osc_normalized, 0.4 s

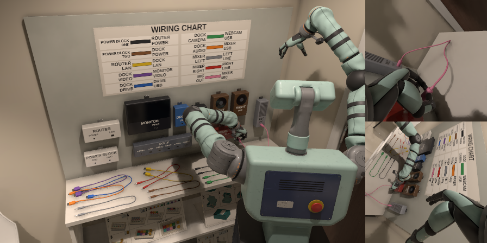R 535 -82 606, 44 -29 -85, 27 94 -19, 81, tips 13 -10 103, 18 89 104, 3 90 105. L 620 94 83, 19 9 -98, -41 91 0, 2, tips 15 -28 91, 16 -49 92, 6 -38 53. Base. Camera -704 323 921, 87 7 -48, 8 -100 1

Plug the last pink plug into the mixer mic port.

[0.000, 0.000, 0.000, 0.000, 0.000, 0.000, -1.00, 0.000, 0.000, 0.000, 0.000, 0.000, 0.000, 0.000, 0.000, 0.000, 0.004, 0.007, 0.021, 0.075, -0.126, -0.084, 1.00, -0.014, 0.034, 0.028, -0.006, -0.027, 0.028, 0.000, 0.000, 0.000, 0.000, 0.000, 0.000]
